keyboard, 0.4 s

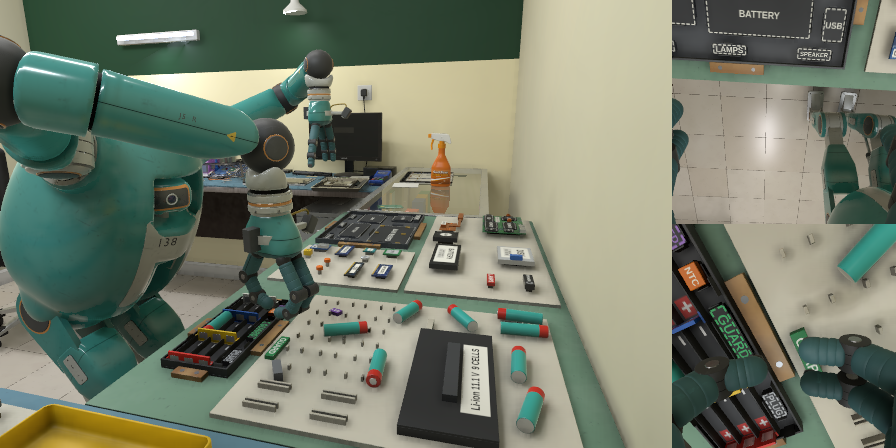R -88 278 619, 1 100 1, 78 0 -62, 19, tips 0 -19 130, 12 17 130, -12 17 130. L -42 123 1237, 0 100 0, -29 0 -96, 126, tips 0 75 145, 12 -74 147, -12 -74 147. Base. Camera 327, 0 24 97, 100 2 0

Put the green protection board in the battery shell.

R> d4 f9 s25 k1 q18 j1
